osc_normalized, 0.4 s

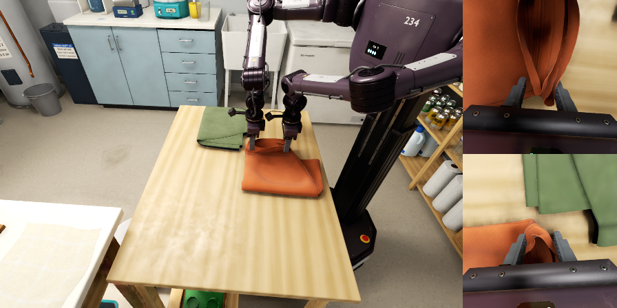R 431 -230 839, 0 0 -100, -55 -84 0, 45. L 315 -151 839, 0 0 -100, -54 -84 0, 45. Base. Camera 895 420 1505, -36 -64 -68, -87 49 1

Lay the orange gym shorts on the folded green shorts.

[-0.029, -0.046, 0.019, 0.006, 0.000, 0.000, 0.02, -0.030, -0.046, 0.019, 0.002, 0.003, 0.000, 0.02, 0.000, 0.000, 0.000]
